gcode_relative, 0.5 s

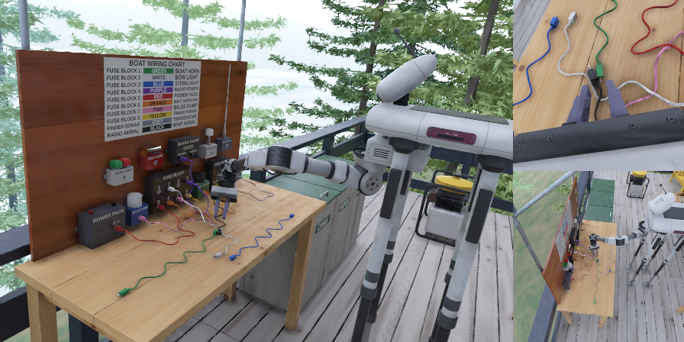R 746 228 60, -28 66 -70, 92 40 0, 26. Base. Camera -51 1485 732, 44 -85 -30, -87 -49 11

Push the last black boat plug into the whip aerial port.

G91 G1 X-17.4 Y14.1 Z-40.3 A-1.0 B-0.1 C3.9 S19.8
